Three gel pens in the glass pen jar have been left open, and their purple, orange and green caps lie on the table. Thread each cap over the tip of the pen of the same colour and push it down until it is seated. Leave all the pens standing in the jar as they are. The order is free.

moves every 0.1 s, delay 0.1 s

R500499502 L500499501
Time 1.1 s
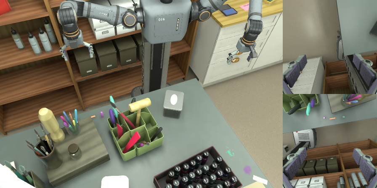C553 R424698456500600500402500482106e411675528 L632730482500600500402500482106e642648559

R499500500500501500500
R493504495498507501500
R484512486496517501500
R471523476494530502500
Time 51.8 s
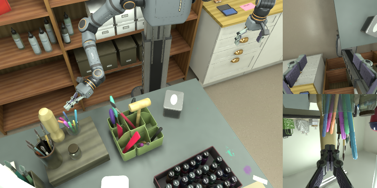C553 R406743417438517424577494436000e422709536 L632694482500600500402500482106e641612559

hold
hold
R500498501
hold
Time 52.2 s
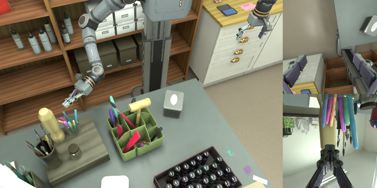C553 R406739417438517424577494436000e423706536 L632690482500600500402500482106e642608558

hold
hold
R499498502499502498517
R498498502498504495500
R495499503496507490500
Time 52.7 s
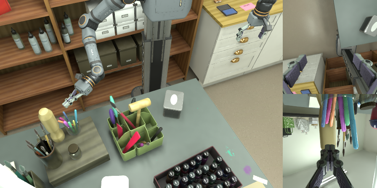C553 R406739417437517424576493436001e423706536 L632690482500600500402500482106e642608558

R493499503495509486500
R491500504493511483500
R490499504492513481500
R489500504492514480500
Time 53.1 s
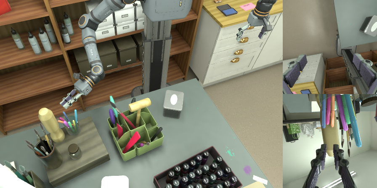C553 R404739418433522429568479430017e423706534 L632690481500600500402500482106e642608558

R489500503492515479500
R490500503492515479500
R491500502492515479500
R491500502492516479500
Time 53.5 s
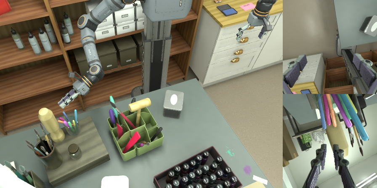C553 R401740418429532437549459423017e422704531 L632690481500600500402500482106e642608558

R492500502492516479500
R492500502492516479500
R492501502492515480500
R492500502492515480500
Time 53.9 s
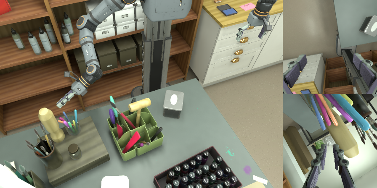C553 R398740418427543446525444421017e421703527 L632690481500600500402500482106e642608558

R493500502492516480500
R493499501492516480500
R494500502492516480500
R493499501492516480500
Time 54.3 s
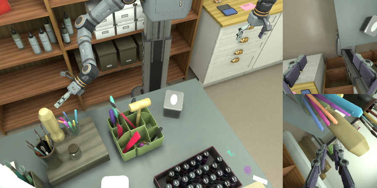C553 R396741418430554454499435424017e420700524 L632690481500600500402500482106e642608558

R493499502492516480500
R493498502492517480500
R493498503492517480500
R494498502492517480500
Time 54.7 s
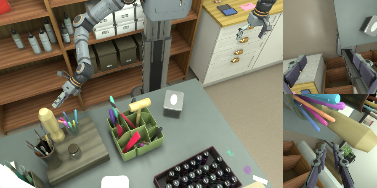C553 R394741419435565461472431433017e419696521 L632690481500600500402500482106e642608558

R494498503492517480500
R495498502492517481500
R495498503492517481500
R496499503492517481500
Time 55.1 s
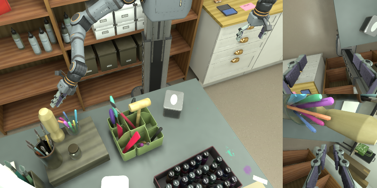C553 R392741419443575466447435446017e417692519 L632690481500600500402500482106e642608558

R496499502492517481500
R497499502492517481500
R498498501492517481500
R499499501492517481500
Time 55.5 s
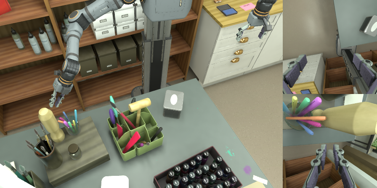C553 R390741419453583469426444463017e415688518 L632690481500600500402500482106e642608558

R500499501492517480500
R501500500492517480500 L501499502
R502500500492517480500
R503501499493517480500
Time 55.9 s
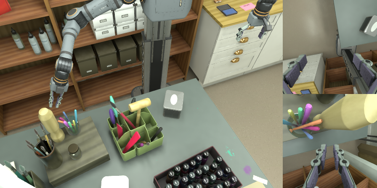C553 R390741419465589469411459482017e414684518 L632690481500600500402500482106e642608558

R504501499493517481500
R505502498493517481500
R506502498493517481500
R506502497492517480500
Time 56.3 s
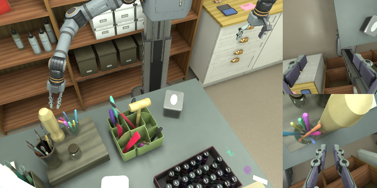C553 R391742418478592468403478501017e414683517 L632690481500600500402500482106e642608559

R506502496492517480500
R506502495492517480500
R506502495493517480500
R505503494493517480500
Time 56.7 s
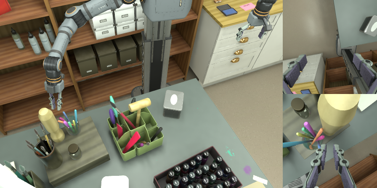C553 R393743416492592463402499520017e414683517 L632690482500600500402500482106e642608559

R505504493493517481500
R505506492493516482500
R504510492494515484500
R504514492495511488500
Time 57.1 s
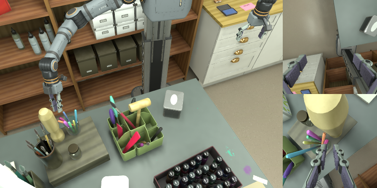C553 R394745413503590457409521536017e415685516 L632690481500600500402500482106e642608558

R504516493
R504513495
hold
hold
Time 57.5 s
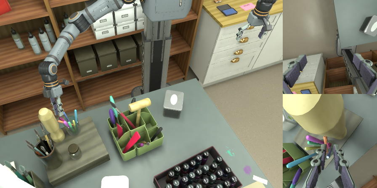C553 R395750411508588453414530542017e418690514 L632690481500600500402500482106e642608559

hold
hold
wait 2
R501498502
hold
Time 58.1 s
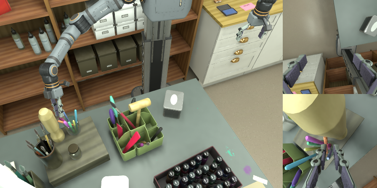C553 R395750411507588453414529542017e418690514 L632690481500600500402500482106e642608559

hold
hold
R502503500
R502508498
R503512497500501499500
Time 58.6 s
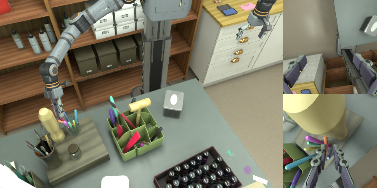C553 R396751411507588453414529542017e418691514 L632690482500600500402500482106e642608559

R503512496
R503509498
hold
hold
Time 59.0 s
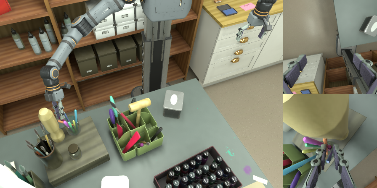C553 R396755409508588453415530543017e421694512 L632690481500600500402500482106e642608559

R501499501
hold
hold
R501499501500500500492
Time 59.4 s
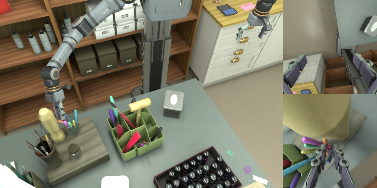C553 R396755409508588453415530543017e421694511 L632690482500600500402500482106e642608559

hold
hold
hold
R500498502500500500496
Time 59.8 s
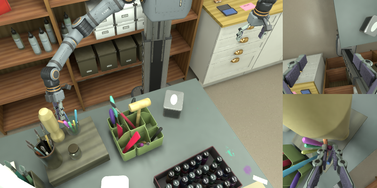C553 R396755409508588453415530543011e421694511 L632690481500600500402500482106e642608559

hold
hold
hold
R501497503499502502500
